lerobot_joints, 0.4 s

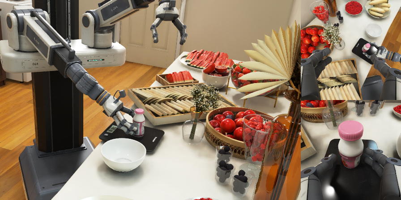R joints -17 73 86 55 -31 19, 653 123 816, 57 62 -54, 75 -66 4, 64, tips 0 -42 146, 12 39 147, -12 40 147. L joints 22 119 31 22 -86 59, 564 283 1124, 61 -15 -78, -24 -97 0, 89, tips 0 54 146, 12 -53 147, -12 -52 147. Torso joints 586. Camera 1686 -373 1437, -81 43 -41, 44 90 8
{"right_j1.pos": -17.0, "right_j2.pos": 73.1, "right_j3.pos": 85.7, "right_j4.pos": 54.7, "right_j5.pos": -31.4, "right_j6.pos": 19.2, "right_grip.pos": 51, "right_thumb_x.pos": 0.0, "right_thumb_y.pos": -41.5, "right_thumb_z.pos": 145.8, "right_index_x.pos": 11.5, "right_index_y.pos": 39.1, "right_index_z.pos": 147.0, "right_middle_x.pos": -11.5, "right_middle_y.pos": 40.0, "right_middle_z.pos": 147.3, "left_j1.pos": 22.2, "left_j2.pos": 119.2, "left_j3.pos": 31.3, "left_j4.pos": 21.5, "left_j5.pos": -86.5, "left_j6.pos": 58.9, "left_grip.pos": 71, "left_thumb_x.pos": 0.0, "left_thumb_y.pos": 53.8, "left_thumb_z.pos": 145.6, "left_index_x.pos": 11.5, "left_index_y.pos": -53.0, "left_index_z.pos": 146.8, "left_middle_x.pos": -11.5, "left_middle_y.pos": -52.5, "left_middle_z.pos": 146.7, "t1.pos": 585.7}

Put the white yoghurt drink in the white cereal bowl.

{"right_j1.pos": -18.1, "right_j2.pos": 80.2, "right_j3.pos": 46.3, "right_j4.pos": 33.3, "right_j5.pos": -36.4, "right_j6.pos": 44.8, "right_grip.pos": 59, "right_thumb_x.pos": 0.0, "right_thumb_y.pos": -46.6, "right_thumb_z.pos": 145.7, "right_index_x.pos": 11.5, "right_index_y.pos": 45.6, "right_index_z.pos": 146.8, "right_middle_x.pos": -11.5, "right_middle_y.pos": 45.4, "right_middle_z.pos": 147.1, "left_j1.pos": 22.2, "left_j2.pos": 119.2, "left_j3.pos": 31.3, "left_j4.pos": 21.5, "left_j5.pos": -86.5, "left_j6.pos": 58.9, "left_grip.pos": 71, "left_thumb_x.pos": 0.0, "left_thumb_y.pos": 54.2, "left_thumb_z.pos": 145.5, "left_index_x.pos": 11.5, "left_index_y.pos": -53.4, "left_index_z.pos": 146.7, "left_middle_x.pos": -11.5, "left_middle_y.pos": -53.3, "left_middle_z.pos": 146.7, "t1.pos": 585.7}
